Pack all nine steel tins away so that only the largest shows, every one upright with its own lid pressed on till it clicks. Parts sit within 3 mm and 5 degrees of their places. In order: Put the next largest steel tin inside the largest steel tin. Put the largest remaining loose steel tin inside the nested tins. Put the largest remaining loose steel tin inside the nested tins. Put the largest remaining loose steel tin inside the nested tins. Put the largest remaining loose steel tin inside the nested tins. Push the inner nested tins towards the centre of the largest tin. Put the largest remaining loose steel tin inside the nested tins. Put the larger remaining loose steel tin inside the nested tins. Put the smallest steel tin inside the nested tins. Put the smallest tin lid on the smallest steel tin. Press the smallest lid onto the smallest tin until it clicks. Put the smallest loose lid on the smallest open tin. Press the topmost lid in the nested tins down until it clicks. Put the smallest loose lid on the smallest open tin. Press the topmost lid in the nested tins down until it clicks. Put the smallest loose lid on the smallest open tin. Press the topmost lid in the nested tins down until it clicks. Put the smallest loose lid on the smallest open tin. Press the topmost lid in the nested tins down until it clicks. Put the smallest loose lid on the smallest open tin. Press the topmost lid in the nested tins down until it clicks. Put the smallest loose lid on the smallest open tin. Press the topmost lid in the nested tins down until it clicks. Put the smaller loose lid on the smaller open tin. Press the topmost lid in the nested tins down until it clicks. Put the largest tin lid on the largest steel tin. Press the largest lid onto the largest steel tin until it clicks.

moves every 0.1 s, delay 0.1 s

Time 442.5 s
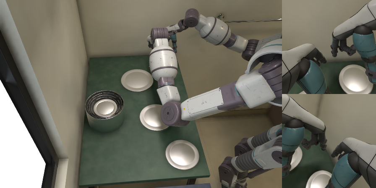C548 R544752587488598482420500559085t521487652i521629652m509555593e676744567 L528752573518598511549500413085t521513652i521370653m509446593e546741439

R515518508502517498500 L506518519500519502500
R514517508502518498500 L506517519500520502500
R514519508502518498500 L506520518500519502500
R514521508502517499500 L506521518500519502500
R514523507502517499500 L506523518499519501500
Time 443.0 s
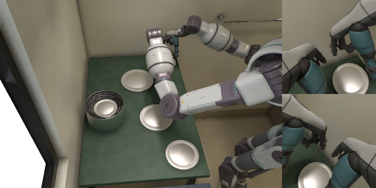C548 R551761591486598488441501581085t521487652i521629652m509555593e681750561 L530761583516599504517501401085t521513652i521370653m509446593e545736447

R513528507501515499500 L504527516499516501500
R510531506501512499500e506509488 L504530513500513500500
R506529503501507499500e506507492 L502529507500507500500
R502521501 L501521503
R500512499 L500512500
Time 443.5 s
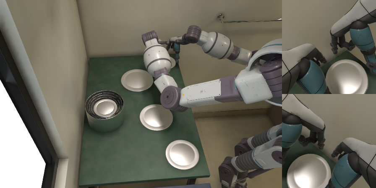C548 R557775595485599493461500592085t521487652i521629652m509555593e684755555 L533775590516599499491500400085t521513652i521370653m509446593e547734457

hold
hold
hold
hold
hold
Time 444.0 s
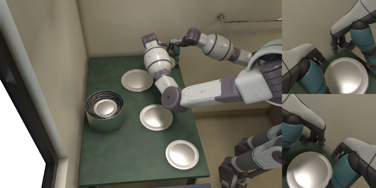C548 R557778594485599494461500592085t521487652i521629652m509555593e685756554 L533778590516599499492500400085t521513652i521370653m509446593e548735457

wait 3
R500502501 L499502501500501500500
R500505501 L498504503
R500510501 L498509504
R500515500 L498514504
R500518500 L499518502
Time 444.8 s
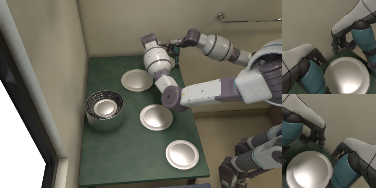C548 R556780595485599494461500592085t521487652i521629652m509555593e685756553 L532780590516599499491500400085t521513652i521370653m509446593e548734458

R500517500 L500517501
R500512500 L500513500
R500509500 L500508500
R500504500 L500504500
hold
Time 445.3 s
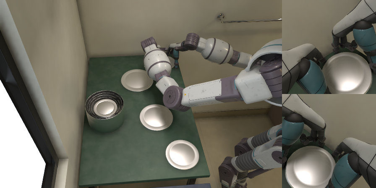C548 R556787595486599494461500592085t521486652i521629652m509555593e686757551 L532787591516599499491500400085t521513651i521370653m509446593e550736459

Lt501501500
hold
Ri501500500
Rt500507501i500490502 Lt500490502i500503501
Rt500511501i500487502 Lt500487502i500506502
Rt500514501 Lt500484502i500510502
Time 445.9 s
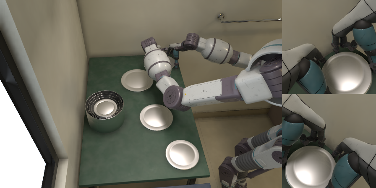C548 R557787595486599493461501592082t521488652i522626653m509555593e686757551 L532787591516599498491500400083t521512652i521371653m509446593e550736459

Rt500510502i500495502 Lt500497501i500511501
Rt500506502i501492502m500500499 Lt501495502i501501501m500500499
Rt500509502i501488502m500499496 Lt501491502i501503502m500500497
Rt500512503i501487502 Lt501485502i501506502m500501496
Rm500500496 Lt501486502m500500496
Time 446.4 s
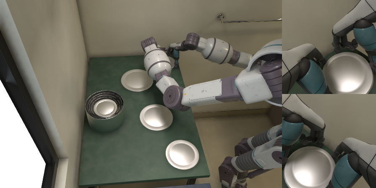C548 R557786595485599494461500592076t521491652i521621654m509554591e686757551 L531787591515599498491499400078t521508653i521375654m509446591e550736459

Rt500513502m500500496 Lt501486502i501509502m500500496
Rm500500496 Lt501486502m500500496
Lm500500496
Rm500500496
Lm500500496
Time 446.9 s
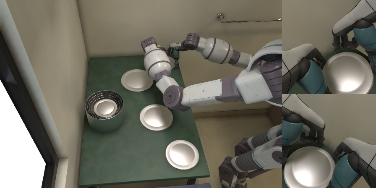C548 R557786595485599494461500592075t521491653i521620654m509554585e686757551 L531787591515599498491499400076t520507653i521377654m509446585e550736459

R499502500m500500496 L501501501
R499499500 L501497501t502486502m500500496
R499490500m500501497 L501489501
R499478500 L501477501m500499498
R499466499e494491511 L501465501
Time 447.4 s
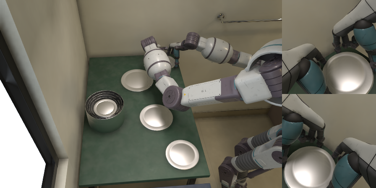C548 R557784595486599494461500592075t519492652i520620654m509555580e686757552 L531784591516599498491499400073t519505653i521377654m509446580e550736459

R499458498t503512503m500501499 L502457500
R499452499 L502452500
R499450499 L502451500
R499453500 L502454501
R499459500e487488513 L502460501
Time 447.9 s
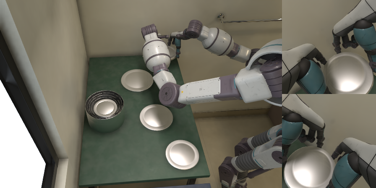C548 R557762595485599494461500592075t519492653i520620654m509556579e682753557 L531762591515599499491500400073t519504653i521377655m509445579e545730459

R499468499 L502469500t504489502i500508502m500499499
R499479499 L502478500
R498488499 L502488500
hold
R499498499t504512502
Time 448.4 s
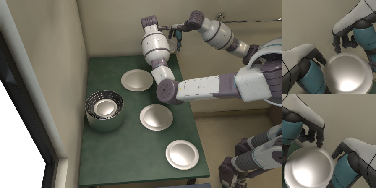C548 R557750595486599494461500592075t519492653i520620654m509556579e677749561 L531750591515599499491500400073t519504653i520377654m509444578e542726460

hold
L502499501
B500500503
B500500511
B500500523
B500500536
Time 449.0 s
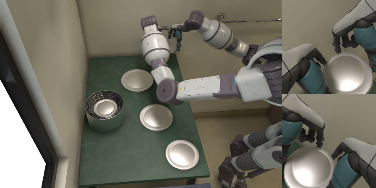C548 R555750594486599494460500592074t520493653i520620654m509556579e676749561 L530750589515599499492500400073t519504653i520377654m509444578e541726459

B501500549
B501500560
B501500569
Lt505489501 B500500575
B500500579
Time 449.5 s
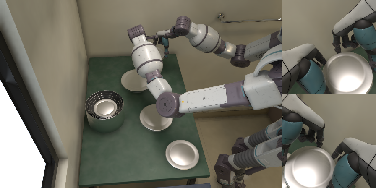C548 R530750571487599491444500583074t520493653i520620654m509556579e654749561 L506750562515599501510500400073t519504653i520377654m509444578e541726436

B501500580
B501500580
Rt505511502i501489502 B501500577
B500500572
B500500564
